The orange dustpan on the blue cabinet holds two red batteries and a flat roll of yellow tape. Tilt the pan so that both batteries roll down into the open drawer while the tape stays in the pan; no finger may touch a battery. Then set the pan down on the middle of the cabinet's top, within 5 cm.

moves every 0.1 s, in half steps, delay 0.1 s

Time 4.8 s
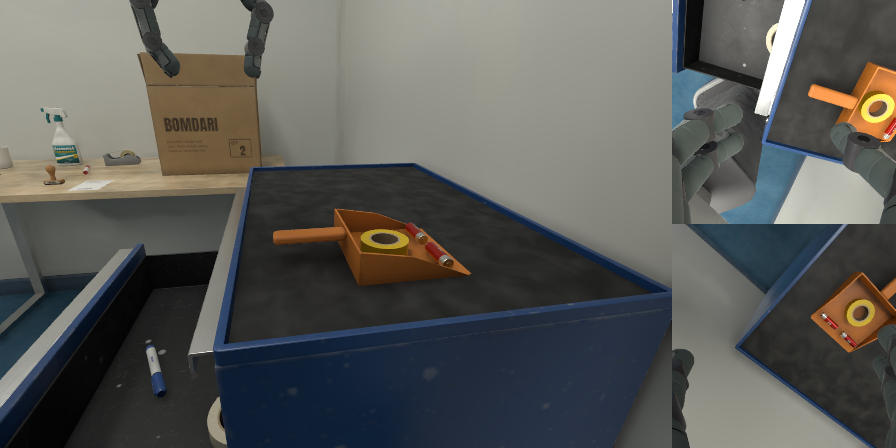C522 R546475315500600500416500555126t500425646i512574647m488574647e557440222 L470494345504600493587500549061t500541646i512463647m488463647e382446309

L541534496499444497500t500498500i500501500m500501500e520520529
L540538498499444497500t500493499i500505499m500505499e517518525
L539540495497444497500t500499500i500497500m500497500e520512520
L539544495498444495500e520512520
L541548496500444496500e521514522
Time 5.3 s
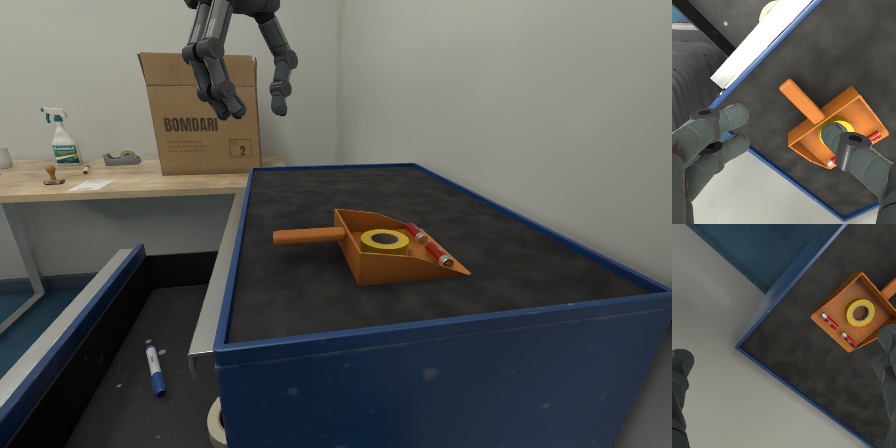C522 R546475315500600500416500555126t500425646i512574647m488574647e557440222 L481504345510599493552501585052t500536645i512466646m488466646e386450315

L541552496500444496500t500501500e522518525
L539558495500444496500e524520526
L537562496500448496500e524524526
L535560496500452496500e524522524
L530558496499458497500e524522524
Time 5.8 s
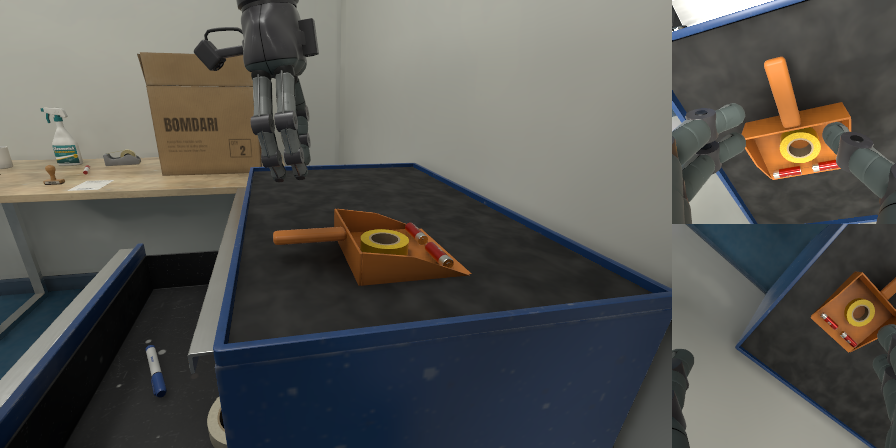C522 R546475315500600500416500555126t500425646i512574647m488574647e557440222 L491520345515599499506500600055t500537645i512465646m488465646e391455320

L526548496500464496500e523524523
L519536496502474496500e519518517
L511524496501484498500e515512511
L505510498500492500500
L503502499500496500500
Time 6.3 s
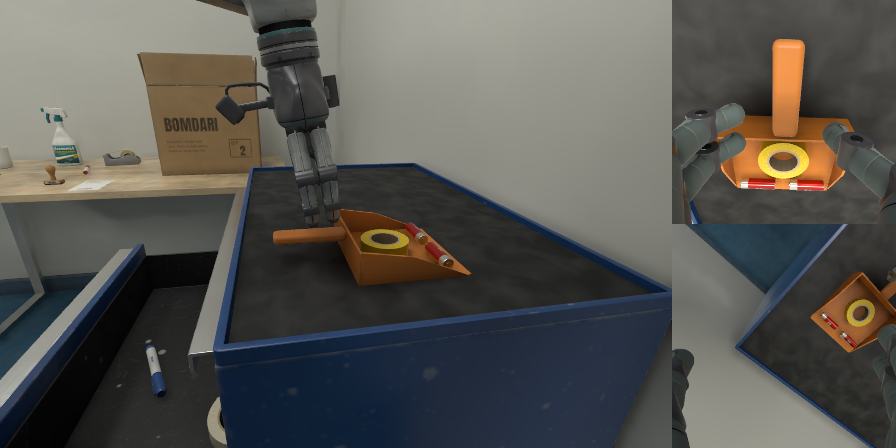C522 R546475315500600500416500555126t500425646i512574647m488574647e557440222 L497531345517599503481500598055t500537645i512464646m488464646e395459324

hold
L500496496
Lt500499500i500501500
L503504499t500495500i500505500m500505500
L506516501e512514512
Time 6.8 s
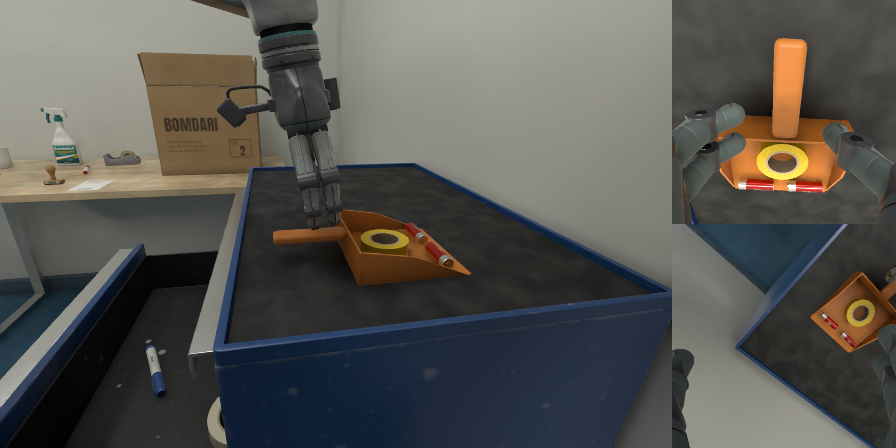C522 R546475315500600500416500555126t500425646i512574647m488574647e557440222 L497532345517599503480500598053t500536646i512465646m488465646e395459325

L509528500t500495500i500505500m500505500e513524519
L509532500503498499500t500495500i500505500m500505500e511528520
L504528500t500495500i500505500m500505500
L501522498t500495500i500505500m500505500
L501510498500500500500t500495500i500505500m500505500
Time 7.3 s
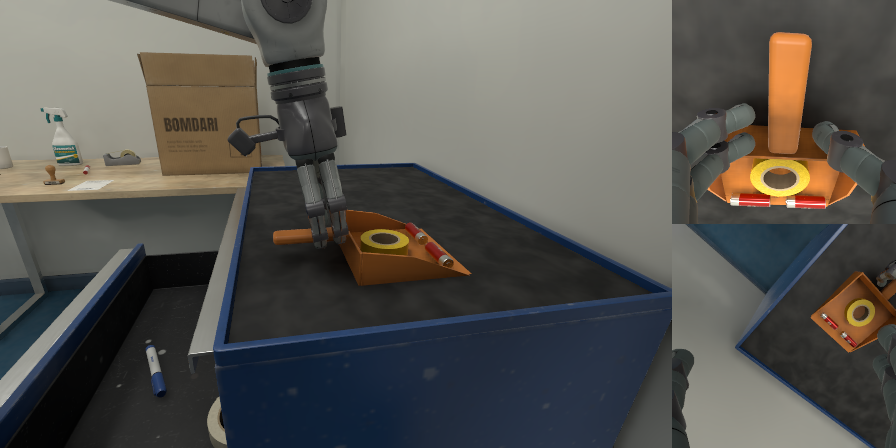C522 R546475316500600500416500555126t500425646i512574647m488574647e557440222 L499539345517598504479500598039t500529646i512472647m488472647e397463328

Lt500495500i500505500m500505500
Lt500495500i500505500m500505500
Lt500495500i500505500m500505500
Lt500495500i500505500m500505500
Lt500495500i500505500m500505500
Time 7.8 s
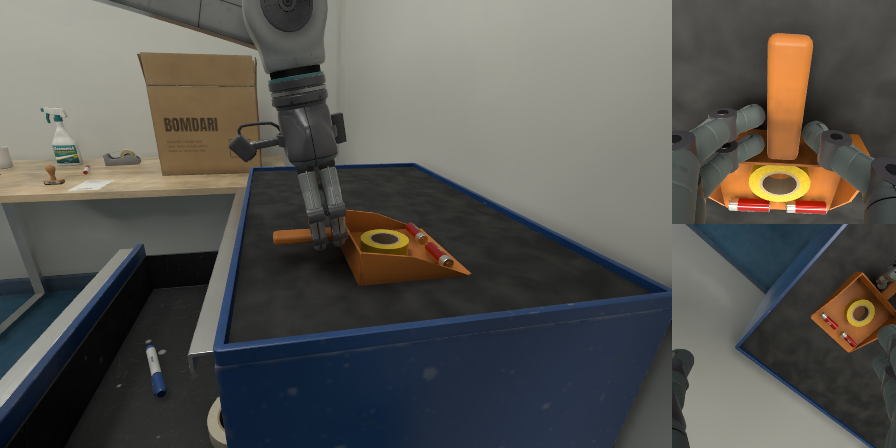C522 R546475315500600500416500555126t500425646i512574647m488574647e557440222 L499540345517598504479500598025t500521646i512479646m488479646e397464328

Lt500495500i500505500m500505500
Lt500498500i500501500m500501500
Lt500485494i500511496m500511496
Lt500473486i500520491m500520491
Lt500467480i500526487m500526487
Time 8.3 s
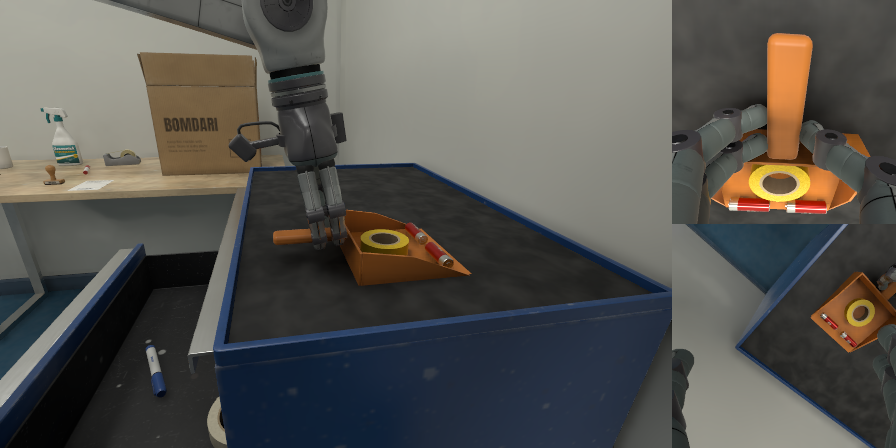C522 R546475315500600500416500555126t500425646i512574647m488574647e557440222 L499540345517598504479500598018t500518645i512482646m488482646e397464328

Lt500468481m500525488
L500496496i500526488m500526488
hold
hold
L500494496
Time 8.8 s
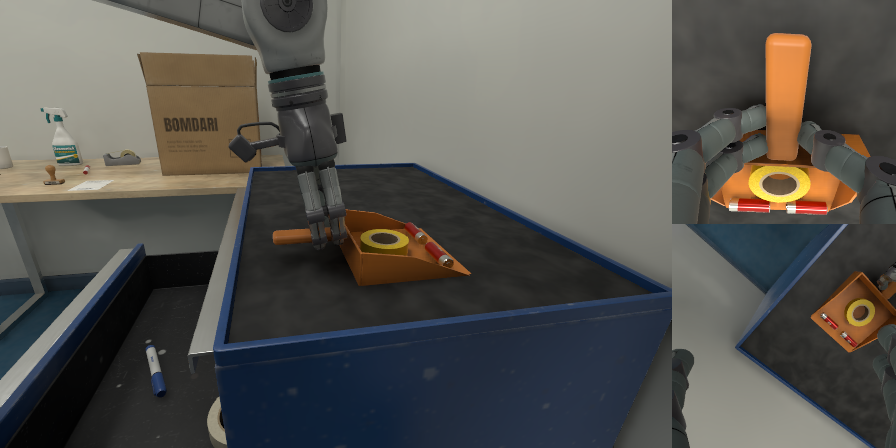C522 R546475315500600500416500555126t500425646i512574647m488574647e557440222 L499540345517598504479500598017t500517645i512482646m488482646e397464328

L501492494
hold
hold
hold
L497498497501500494500
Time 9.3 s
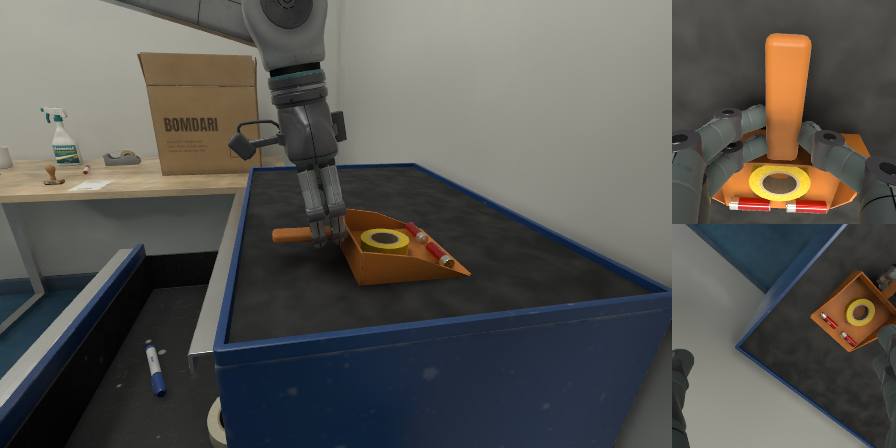C522 R546475315500600500416500555126t500425646i512574647m488574647e557440222 L499539345517598504479500598017t500517645i512482646m488482646e397464328

L493500497504500486500
L493500497503500488500
L495498496501500492500
hold
L502498496502500496500
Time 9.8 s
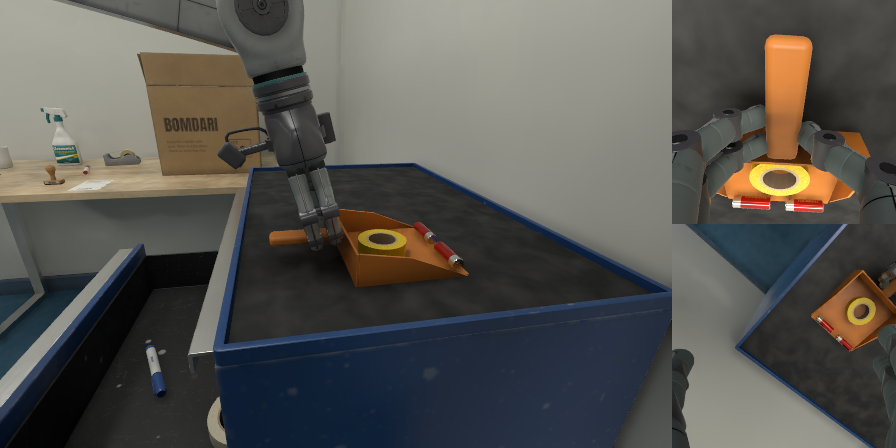C522 R546475315500600500416500555126t500425646i512574647m488574647e557440222 L498540345524597505479500598017t500517645i512482646m488482646e392465328

L499496497502500495500
L495492496504500491500
L495482496
L497472497500500496500
L502464496
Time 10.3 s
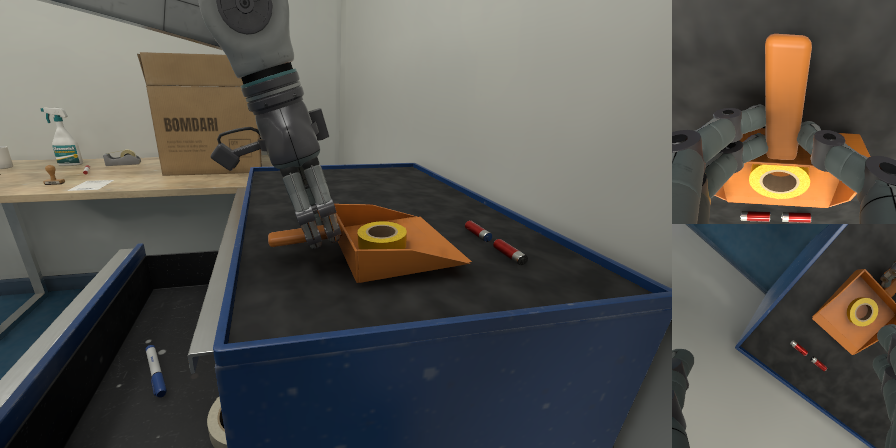C522 R546475315500600500416500555126t500425646i512574647m488574647e557440222 L497538345529595507479499598017t500517645i512482646m488482646e388466327

L502464496
L502476496
L501488498
hold
hold
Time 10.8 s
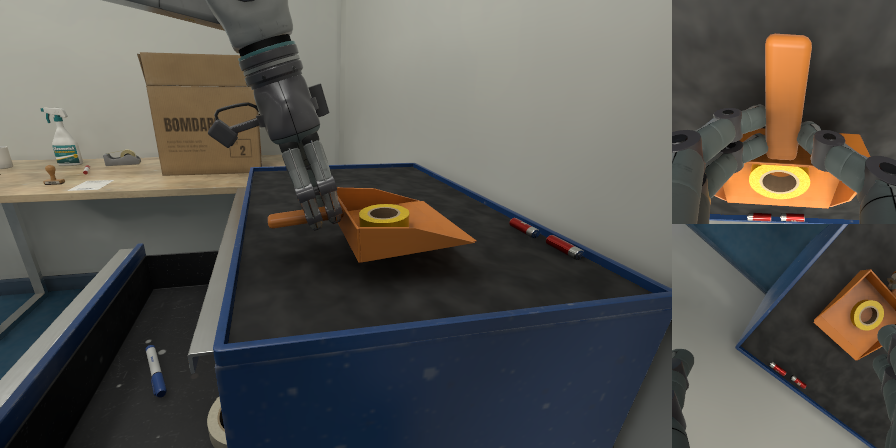C522 R546475315500600500416500555126t500425646i512574647m488574647e557440222 L497533345530595506479500598017t500517645i512482646m488482646e388464326

hold
hold
hold
hold
hold
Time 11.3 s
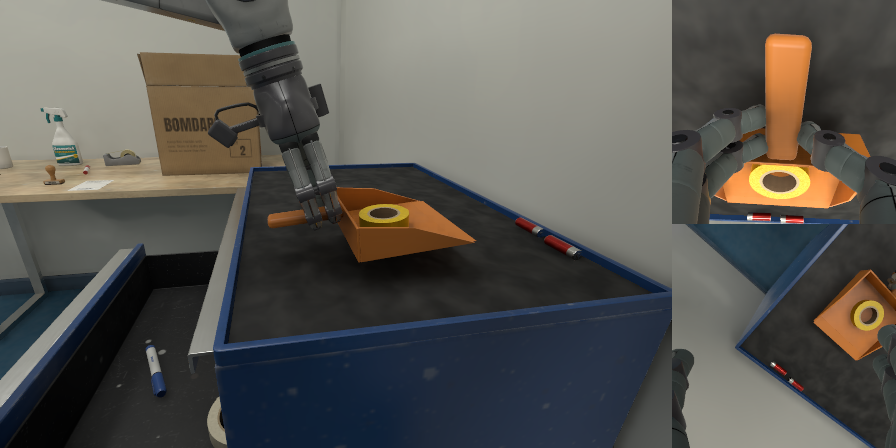C522 R546475315500600500416500555126t500425646i512574647m488574647e557440222 L497533345530595506479500598017t500517645i512482646m488482646e388464326

hold
hold
L493492497500496500500
L484488497499492502500
L470486498498484504500
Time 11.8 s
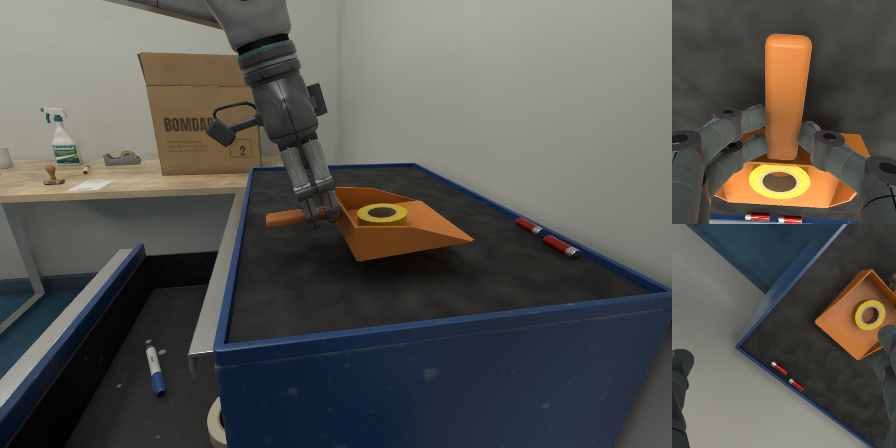C522 R546475315500600500416500555126t500425646i512574647m488574647e557440222 L496532345529595507477500597017t500517645i512482646m488482646e387464326

L457488498498478504500
L444488499498470504500e462506487
L432490501497466503500
L430492500497462503500
L428494501499460502500
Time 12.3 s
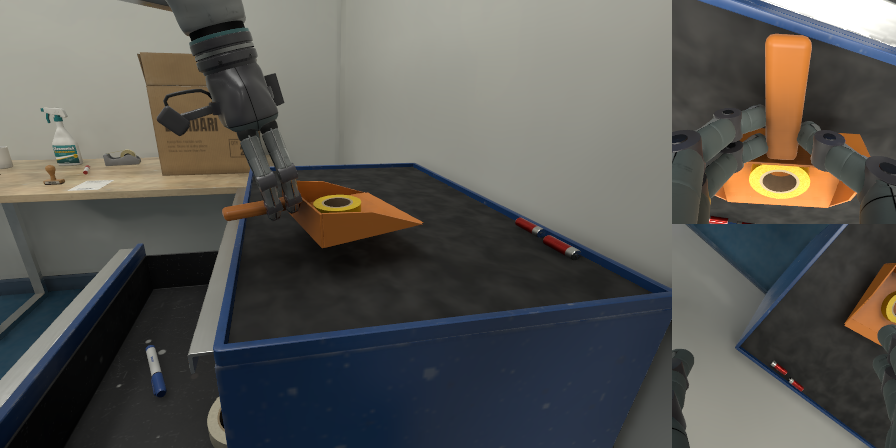C522 R546475315500600500416500555126t500425646i512574647m488574647e557440222 L481530345524596511451502587017t500517645i512482646m488482646e374466321

L428496501500460500500
L429496502500460500500
L429496502499460502500e452528481
L429496503501460503500e453536483
L430496504502460501500
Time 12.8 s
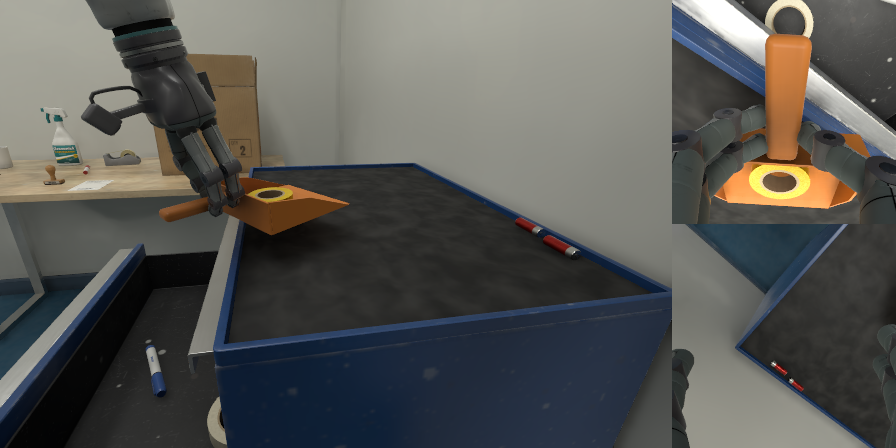C522 R546475315500600500416500555126t500425646i512574647m488574647e558440222 L463530347519597518425502566017t500517645i512482646m488482646e362471315

L434496506500460500500
R502498496 L433498508499458502500
L433496508501460503500
L435496508501460503500
L434498510500460500500t500469483i500527488m500527487
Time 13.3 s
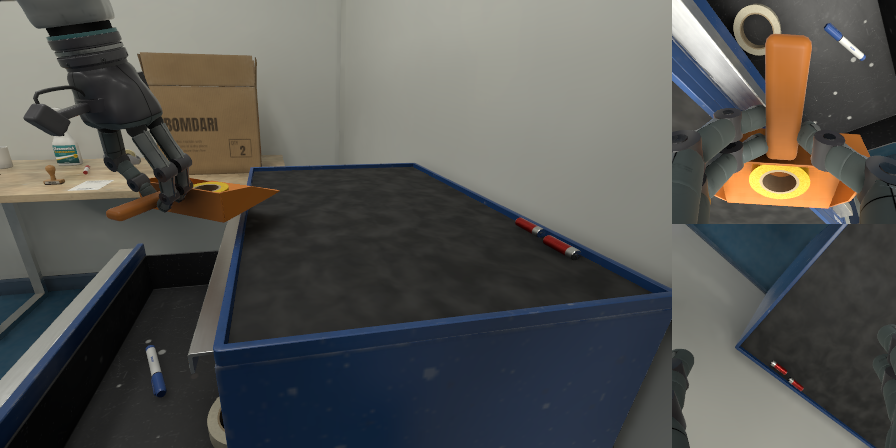C522 R546475315500600500416500555126t500425646i512574647m488574647e558440222 L445530349511597524406502535017t500517645i512482646m488482646e350484311

L435508513500460500500
L441524511502464501500
L448550510501468503500
L457572509499474502500
L469590506499480502500
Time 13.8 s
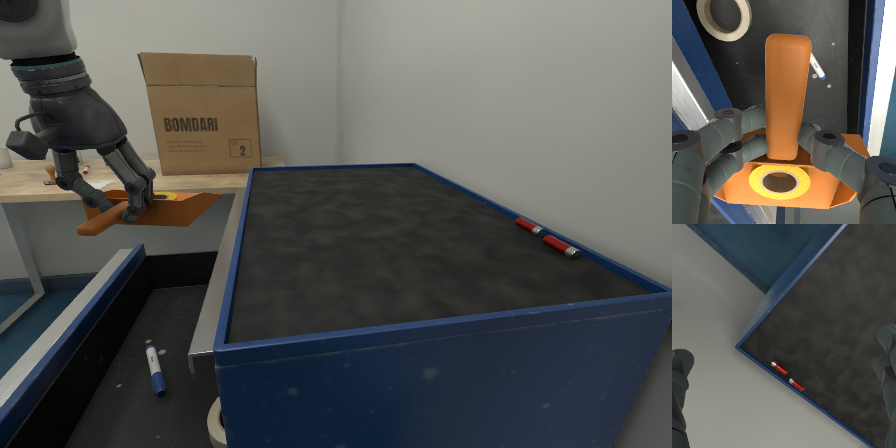C522 R546475315500600500416500555126t500425646i512574647m488574647e558440222 L429539353503597526400502502017t500517645i512482646m488482646e344506308

L481600503502488501500e495576476
L492604499e494558473
L497604497502498501500e496550474
L500608496e497540477
L500606496
